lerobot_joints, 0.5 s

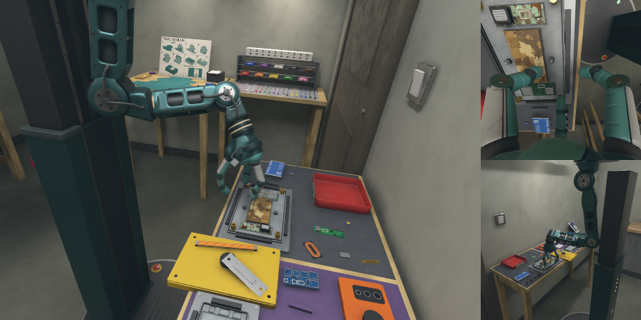R joints -19 -17 115 -32 -73 -126, 320 26 898, 1 0 -100, -85 53 -1, 67, tips 0 -43 153, 36 21 152, -36 21 152. Torso joints 829. Base. Camera 416 -559 1305, -16 86 -48, 98 21 6
{"j1.pos": -19.0, "j2.pos": -17.4, "j3.pos": 115.1, "j4.pos": -31.7, "j5.pos": -72.7, "j6.pos": -126.1, "grip.pos": 46, "thumb_x.pos": 0.0, "thumb_y.pos": -42.6, "thumb_z.pos": 153.0, "index_x.pos": 36.1, "index_y.pos": 20.8, "index_z.pos": 152.2, "middle_x.pos": -36.1, "middle_y.pos": 20.9, "middle_z.pos": 152.1, "t1.pos": 828.6, "forward.pos": 0.0, "left.pos": 0.0, "turn_left.pos": 0.0}

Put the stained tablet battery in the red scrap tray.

{"j1.pos": -19.3, "j2.pos": -17.7, "j3.pos": 115.5, "j4.pos": -31.8, "j5.pos": -72.9, "j6.pos": -125.9, "grip.pos": 46, "thumb_x.pos": 0.0, "thumb_y.pos": -43.2, "thumb_z.pos": 152.5, "index_x.pos": 36.2, "index_y.pos": 21.3, "index_z.pos": 152.3, "middle_x.pos": -36.3, "middle_y.pos": 21.4, "middle_z.pos": 152.2, "t1.pos": 828.5, "forward.pos": 53.7, "left.pos": 0.1, "turn_left.pos": 0.6}
